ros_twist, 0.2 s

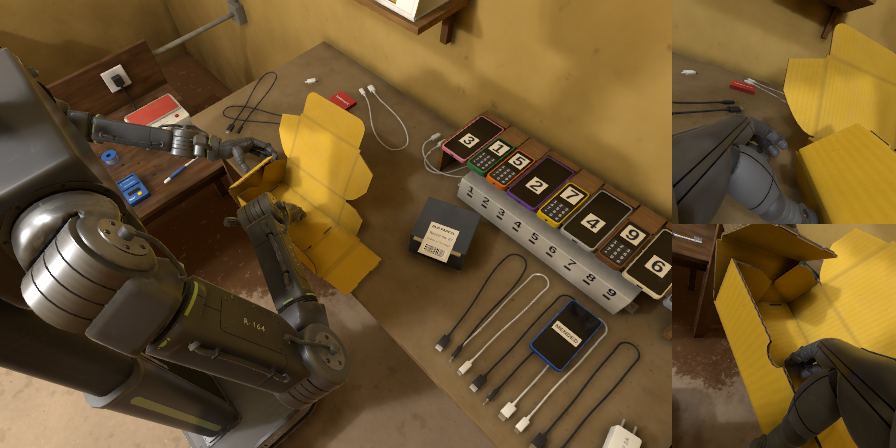R 337 -30 871, -11 -6 -99, 79 60 -12, 81, tips 13 -6 103, 18 89 104, 3 90 105, -10 90 102, -23 88 86. L 412 153 896, 19 -86 -47, -98 -21 0, 66, tips 13 2 104, 18 -77 105, 3 -76 105, -11 -77 103, -23 -78 91. Base. Camera 167 -533 1668, 29 46 -84, 77 -64 -9

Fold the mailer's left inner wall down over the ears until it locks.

right_twist: {linear: {x: 0.000, y: 0.000, z: 0.000}, angular: {x: 0.00, y: 0.00, z: 0.00}}
right_gripper: {position: 0.080}
right_thumb: {thumb_x: 0.000, thumb_y: 0.000, thumb_z: 0.000}
right_index: {index_x: 0.000, index_y: 0.000, index_z: 0.000}
right_middle: {middle_x: 0.000, middle_y: 0.000, middle_z: 0.000}
right_ring: {ring_x: 0.000, ring_y: 0.000, ring_z: 0.000}
right_little: {little_x: 0.000, little_y: 0.000, little_z: 0.000}
left_twist: {linear: {x: 0.070, y: -0.021, z: -0.003}, angular: {x: -0.01, y: -0.01, z: -0.56}}
left_gripper: {position: 0.065}
left_thumb: {thumb_x: 0.002, thumb_y: -0.007, thumb_z: 0.003}
left_index: {index_x: 0.000, index_y: 0.000, index_z: 0.000}
left_middle: {middle_x: 0.000, middle_y: 0.000, middle_z: 0.000}
left_ring: {ring_x: 0.000, ring_y: 0.000, ring_z: 0.000}
left_little: {little_x: 0.000, little_y: 0.000, little_z: 0.000}
cmd_vel: {linear: {x: 0.000, y: 0.000}, angular: {z: 0.00}}
